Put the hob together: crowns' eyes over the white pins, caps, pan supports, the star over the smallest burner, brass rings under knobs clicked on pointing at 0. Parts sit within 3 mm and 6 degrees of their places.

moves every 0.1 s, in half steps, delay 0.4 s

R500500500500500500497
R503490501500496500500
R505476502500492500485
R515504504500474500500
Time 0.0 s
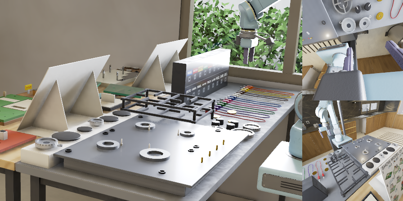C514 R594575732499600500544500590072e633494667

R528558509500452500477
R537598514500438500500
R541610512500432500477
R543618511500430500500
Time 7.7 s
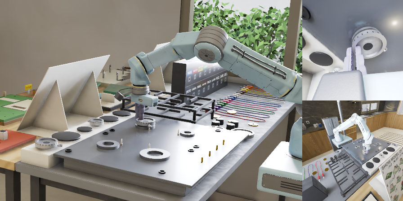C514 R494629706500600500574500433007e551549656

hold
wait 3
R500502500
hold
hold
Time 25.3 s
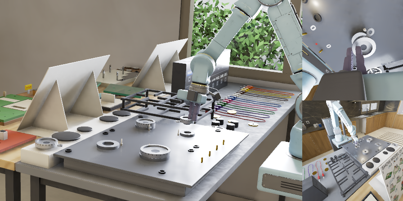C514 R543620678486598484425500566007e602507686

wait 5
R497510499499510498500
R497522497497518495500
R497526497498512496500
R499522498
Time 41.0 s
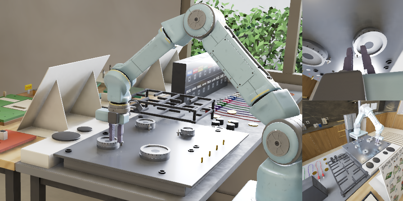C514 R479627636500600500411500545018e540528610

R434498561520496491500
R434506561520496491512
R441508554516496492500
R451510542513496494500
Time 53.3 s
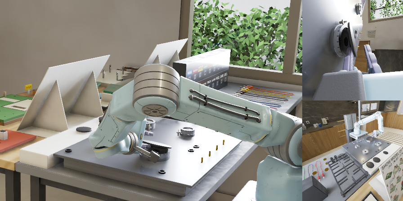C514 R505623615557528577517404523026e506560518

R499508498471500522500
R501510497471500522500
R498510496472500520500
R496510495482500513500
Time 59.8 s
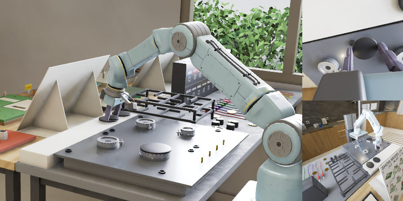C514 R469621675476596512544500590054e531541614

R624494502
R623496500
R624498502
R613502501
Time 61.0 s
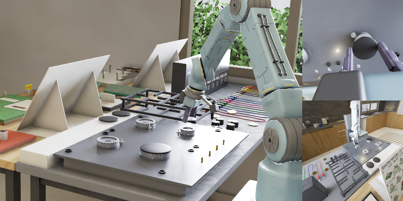C514 R535621676477597512544500590054e572516616

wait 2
R499512503
R497526503
R495530504
R497526503
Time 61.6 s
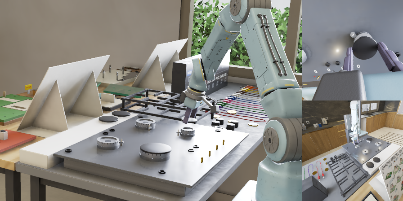C514 R535621676477597512544500590054e572516616

R499520503500500500500
R500516500
hold
hold
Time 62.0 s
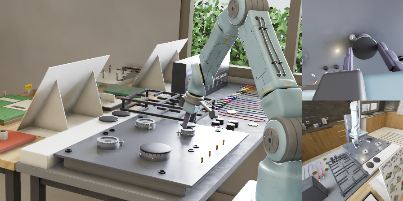C514 R535626676477597512544500590054e571518619

hold
R500504500500500500510
R500504500500500500509
R500502500
hold
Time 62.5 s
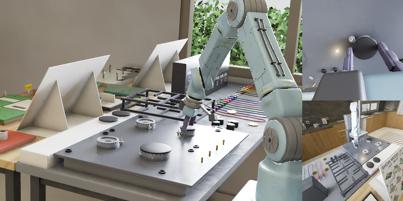C514 R535629677477597512544500590054e571520621

R499496498
R498496496
R495482494
R490462493499498498500
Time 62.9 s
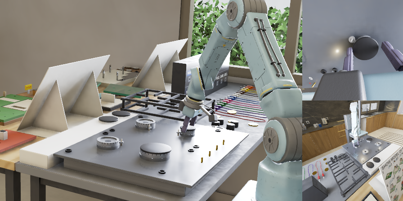C514 R535629677477597512544500590064e571520621

R467456486498488496500
R430470473497474495500
R400482460497464493503
R389486454497460493500
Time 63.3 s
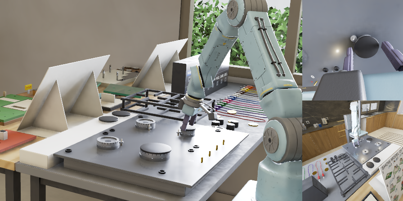C514 R534626676477597512544500590064e571519620

R386488453498460492503
R386492453498460492500
R383496453500458491500
R384500454500458491500
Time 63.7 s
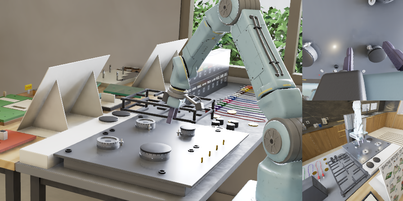C514 R517620669479598505524500597067e564517614

R384502454500458491500
R384506454500458491500
R387510455503460492503
R387512455504460494500
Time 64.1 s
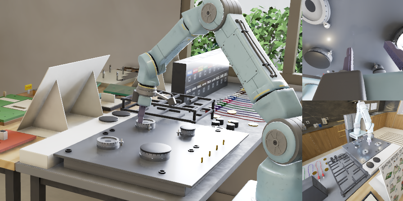C514 R493618658485599499493500600068e550522612

R386516453504460494500
R387518455503462492500
R395520458504468494500
R409518465505472496500
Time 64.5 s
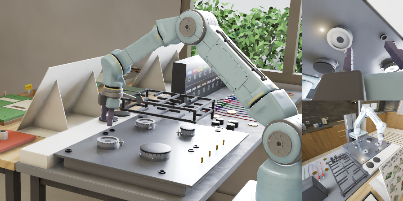C514 R467620648493600497462500593072e534532609

R428514474504478498500
R444512479502486499500
R460510485502492499500
R481504493502496499500
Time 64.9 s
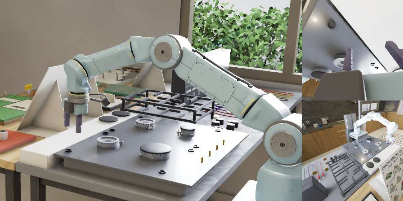C514 R444624638499600498439501579071e517550605

hold
hold
hold
hold
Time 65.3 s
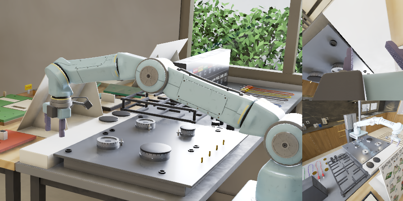C514 R433626634500600500431500572072e507567601

hold
R501500502
hold
R501500502
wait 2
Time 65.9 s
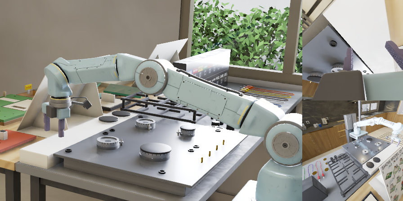C514 R433626634500600500431500572071e507567600

hold
B500496500
B500488500
B500478500
B500467500
B500458499
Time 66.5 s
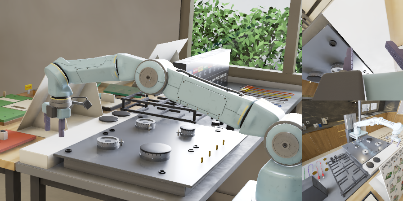C514 R433626634500600500431500572071e507567601

B500451499
B500445499
B501439500
B501436500
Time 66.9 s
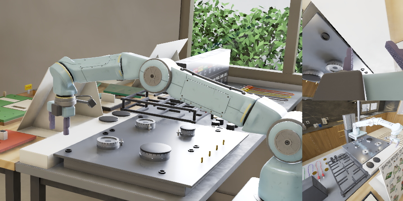C514 R437626642500600500431500572071e511567608

B500435499
B500436499
B501438499
B501442500
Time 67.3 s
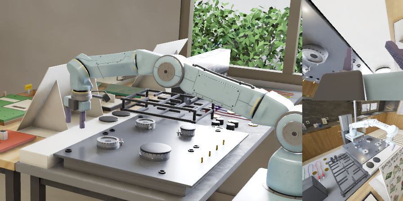C514 R448626664500600500431500572071e521567630

B501448500
B501454500
B500463499
B500473499
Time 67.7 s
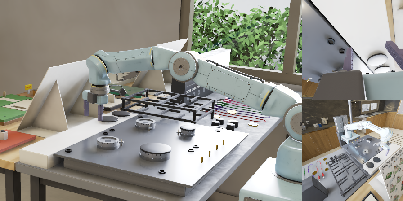C514 R460626690500600500431500573071e534567655

B500484500
hold
hold
hold
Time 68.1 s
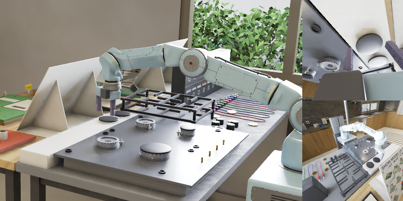C514 R469626708500600500431500573071e543568674

hold
hold
hold
hold
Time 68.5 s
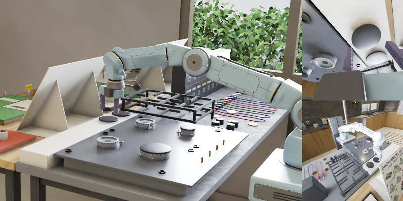C514 R471626712500600500431500573071e544567677

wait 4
R499500498
hold
R499500498
hold
hold
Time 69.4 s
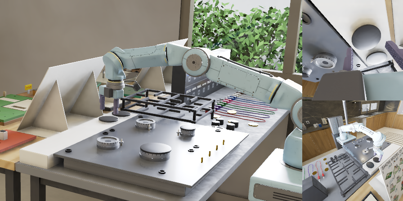C514 R471626712500600500431500573071e544567677

R501520497
R504538494500498500500
R502536495
R501520497
R500516500
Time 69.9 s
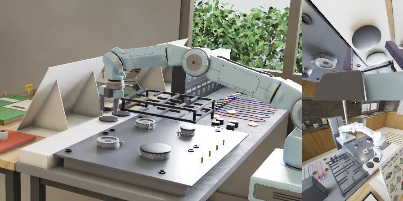C514 R471626711500600500431500573071e544567677

R498516501
R497522503
R497522503497500499460
R498518501497500497460
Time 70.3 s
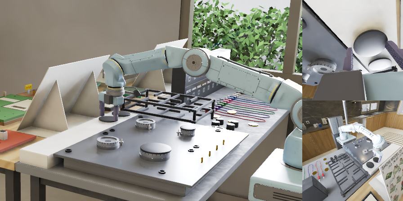C514 R471632710500600500431500572071e544568677

R500514500496500495460
R503514497496500495460
R505516496495500494490
R506522495494500492490
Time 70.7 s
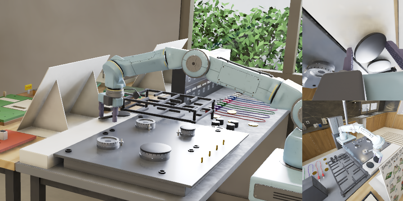C514 R470634711498600502431497572071e544569678

R508522494492500493490
R508522494492498493490
R508522494492498493490
R509526491491500491490
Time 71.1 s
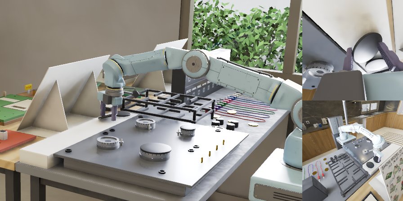C514 R469633712497600503431495572056e544570678

R509528491491500491490
R509530491491500489490
R510530489489500490490
R511530491491498491490
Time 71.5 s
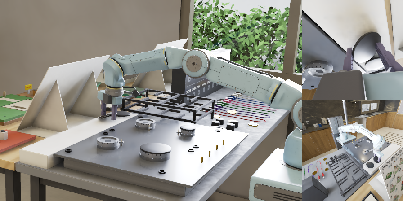C514 R469632713496600504431494572050e544569678

R511526491492498493490
R508522494496500495490
R506518495499500498490
R505514496503500503490
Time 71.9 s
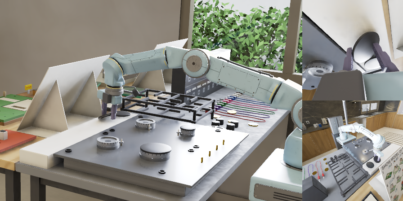C514 R469631713495600505431493572044e544568677

R502508499507500506490
R501506502510500507490
R499502503514500511490
R498500505516500517490
